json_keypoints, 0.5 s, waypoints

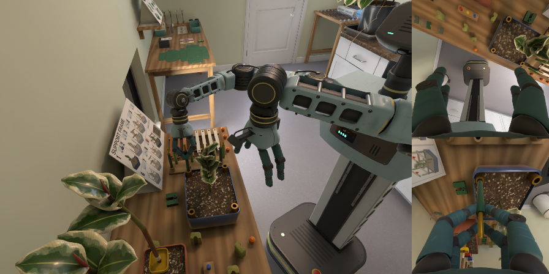R 575 -363 218, 13 32 -94, -92 39 1, 7, tips 19 -12 130, 19 12 131, -19 5 128, -19 -5 128. L 486 -61 399, 0 0 -100, 0 -100 0, 112, tips 19 66 131, 19 -66 131, -19 -66 131, -19 66 131. Base. Camera 779 233 834, -34 -68 -65, -87 49 -6
{"right": {"points": [559.7, -401.6, 330.9, 587.4, -368.6, 218.0, 562.1, -357.9, 218.3], "thumb": [18.6, -11.5, 130.3], "index": [18.6, 12.1, 130.7], "middle": [-18.6, 5.2, 128.2], "ring": [-18.6, -5.3, 128.2]}, "left": {"points": [485.8, -61.0, 519.2, 485.6, -126.6, 399.1, 485.6, 5.1, 399.4], "thumb": [18.6, 66.1, 131.0], "index": [18.6, -66.1, 131.0], "middle": [-18.6, -66.1, 131.0], "ring": [-18.6, 66.1, 131.0]}, "base": [0.0, 0.0, 0.000]}

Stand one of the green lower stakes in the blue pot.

{"right": {"points": [559.7, -402.5, 318.1, 583.9, -368.0, 205.3, 565.5, -360.2, 205.5], "thumb": [18.6, 4.4, 123.3], "index": [18.6, -12.8, 117.7], "middle": [-18.6, -12.7, 118.1], "ring": [-18.6, 12.7, 118.1]}, "left": {"points": [485.4, -60.9, 519.3, 485.4, -126.6, 399.2, 485.4, 5.1, 399.4]}}
